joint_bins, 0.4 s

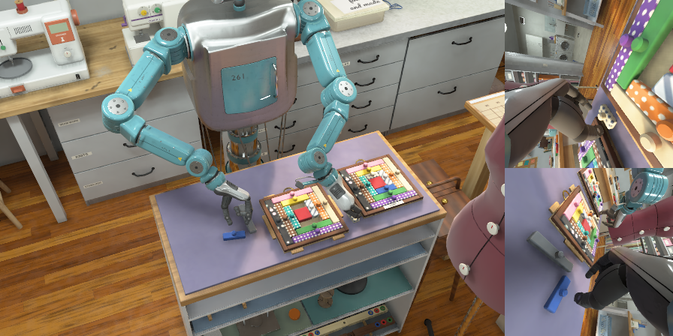R joints 81 50 -102 99 54 -26 -12, 546 -194 79, 45 -15 -88, 33 94 1, 22, tips 15 21 124, 16 73 125, 7 44 74. L joints 64 6 -72 55 8 -85 46, 613 166 53, -5 57 -82, -100 -10 0, 23, tips 15 -21 124, 15 -73 125, 7 -44 74. Torso joints 370. Base. Camera 1480 -440 1293, -67 21 -71, 34 94 -3

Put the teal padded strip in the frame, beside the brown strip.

120 135 120 122 119 157 103 57 128 128 128 128 128 128 128 128 128 128 128 128 128 128 128 128 61 128 128 128 128 128 128 128 128 128 128 128 128 128
